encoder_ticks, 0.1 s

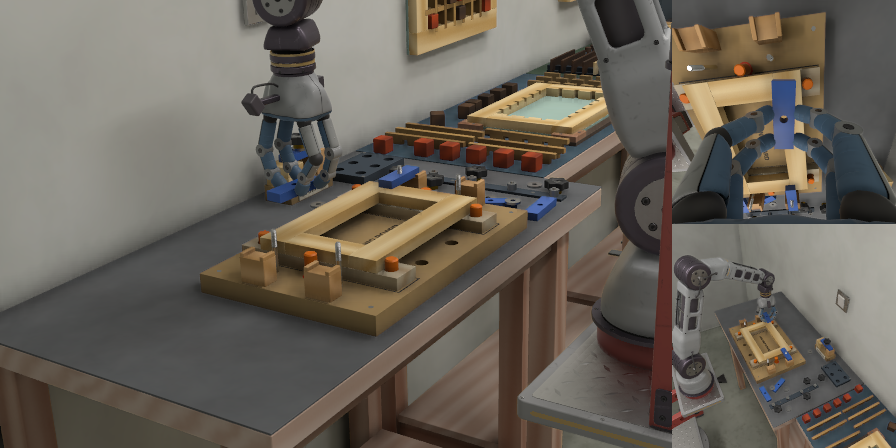R joints -16 14 108 -1 59 21, 772 130 105, 0 -1 -100, 100 -9 0, 18, tips 19 -17 146, 18 18 146, -18 17 146, -18 -18 146. Torso joints 324. Base. Camera -60 1215 531, 55 -77 -34, -82 -57 -5
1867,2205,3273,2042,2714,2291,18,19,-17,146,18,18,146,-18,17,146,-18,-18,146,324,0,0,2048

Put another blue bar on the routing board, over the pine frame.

1803,2221,3257,2048,2714,2302,4,19,0,139,18,-6,135,-18,-6,136,-18,5,136,324,0,0,2048
